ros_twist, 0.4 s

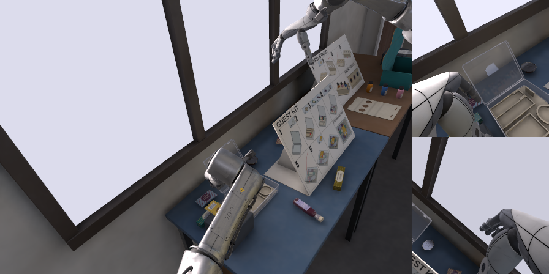R 576 -381 420, 0 0 -100, 100 0 0, 104, tips 9 -10 133, 25 112 135, 7 113 135, -11 113 131. L 623 -7 118, -15 -20 -97, -96 28 9, 43, tips 12 -10 134, 17 -93 136, 7 -47 80, -11 -43 71. Base. Camera 234 458 780, 56 -58 -59, -78 -60 -15

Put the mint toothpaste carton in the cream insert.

right_twist: {linear: {x: 0.000, y: 0.000, z: 0.000}, angular: {x: 0.00, y: 0.00, z: 0.00}}
right_gripper: {position: 0.104}
right_thumb: {thumb_x: 0.000, thumb_y: 0.000, thumb_z: 0.000}
right_index: {index_x: 0.000, index_y: 0.000, index_z: 0.000}
right_middle: {middle_x: 0.000, middle_y: 0.000, middle_z: 0.000}
right_ring: {ring_x: 0.000, ring_y: 0.000, ring_z: 0.000}
left_twist: {linear: {x: 0.074, y: 0.197, z: -0.010}, angular: {x: -0.47, y: 0.17, z: -0.44}}
left_gripper: {position: 0.033}
left_thumb: {thumb_x: 0.000, thumb_y: -0.006, thumb_z: -0.001}
left_index: {index_x: 0.000, index_y: 0.013, index_z: -0.001}
left_middle: {middle_x: 0.000, middle_y: 0.000, middle_z: 0.000}
left_ring: {ring_x: 0.000, ring_y: 0.000, ring_z: 0.000}
cmd_vel: {linear: {x: 0.000, y: 0.000}, angular: {z: 0.000}}
